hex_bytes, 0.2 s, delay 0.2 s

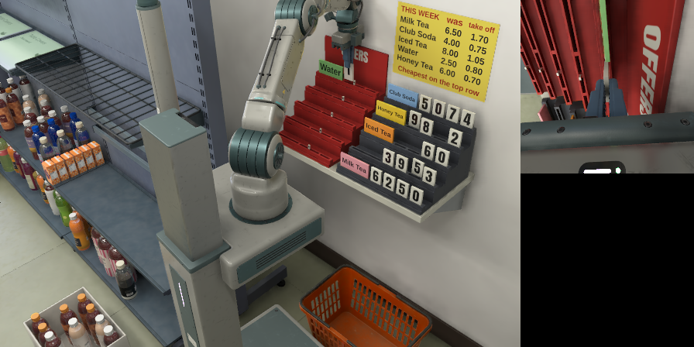R 245 765 1666, 5 100 4, 74 -7 67, 5. Base. Camera 1016, -4 58 81, 100 7 0

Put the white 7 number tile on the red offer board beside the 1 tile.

8007FB881800800800FFF800800800
